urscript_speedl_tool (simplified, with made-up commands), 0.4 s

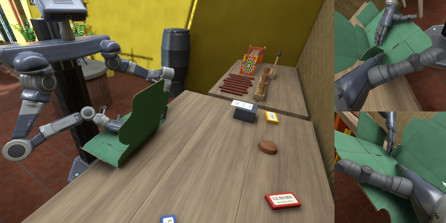R -214 602 683, 35 94 -2, 93 -35 -6, 96, tips 122 1 31, 30 144 95, 8 155 99, -14 146 95, -38 124 85. L -37 530 835, 12 97 21, 44 -24 86, 96, tips 122 -1 31, 31 -144 96, 4 -151 104, -18 -145 98, -38 -123 85. Base. Camera 1334, 1 53 85, 100 -1 0

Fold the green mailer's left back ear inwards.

right: speedl(in_tool([0.000, 0.000, 0.000, 0.00, 0.00, 0.00]), a=5)
right: rq_move(0)
right: set_thumb([0.000, 0.000, 0.000])
right: set_index([-0.023, -0.010, 0.009])
right: set_middle([-0.025, -0.011, 0.010])
right: set_ring([-0.029, -0.010, 0.011])
right: set_little([0.000, 0.000, 0.000])
left: speedl(in_tool([0.068, -0.128, -0.026, 0.05, 0.14, -0.57]), a=5)
left: rq_move(0)
left: set_thumb([0.000, 0.000, 0.000])
left: set_index([-0.009, 0.000, 0.002])
left: set_middle([0.003, -0.002, -0.002])
left: set_ring([0.000, 0.000, 0.000])
left: set_little([0.000, 0.000, 0.000])
set_base([0.000, 0.000, 0.000])
